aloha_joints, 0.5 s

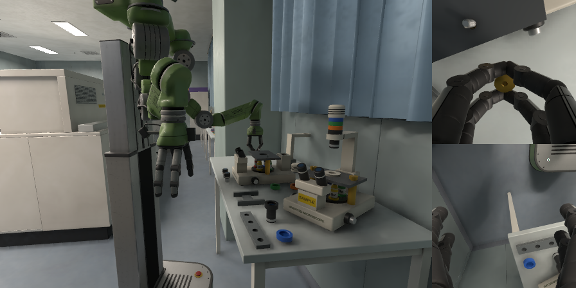R joints 59 -53 88 74 125 141 -24, 232 -446 1007, 0 0 -100, 0 100 0, 126, tips 18 -74 147, 18 74 147, -18 74 147, -18 -74 147. L joints 22 -7 40 75 129 136 100, 457 343 923, 1 -1 -100, -99 13 -1, 0, tips 19 5 146, 18 -1 145, -18 -4 146, -18 3 146. Torso joints 821. Base. Camera 410 -980 1195, -14 98 -17, 99 14 -2
[0.376, -0.130, 0.698, 1.305, 2.259, 2.378, 1.742, 0.00, 0.019, 0.005, 0.146, 0.018, -0.001, 0.145, -0.018, -0.004, 0.146, -0.018, 0.003, 0.146, 1.024, -0.930, 1.543, 1.298, 2.182, 2.466, -0.411, 1.00, 0.018, -0.074, 0.147, 0.018, 0.074, 0.147, -0.018, 0.074, 0.147, -0.018, -0.074, 0.147, 0.821, 0.000, 0.000, 0.000]

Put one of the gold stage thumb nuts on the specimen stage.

[0.206, -0.119, 0.810, 1.354, 1.913, 2.794, 2.420, 0.00, 0.018, -0.010, 0.138, 0.018, 0.020, 0.132, -0.018, 0.019, 0.133, -0.018, -0.020, 0.132, 1.024, -0.896, 1.480, 1.334, 2.172, 2.480, -0.422, 1.00, 0.018, -0.074, 0.147, 0.018, 0.074, 0.147, -0.018, 0.074, 0.147, -0.018, -0.074, 0.147, 0.827, 0.000, 0.000, 0.000]
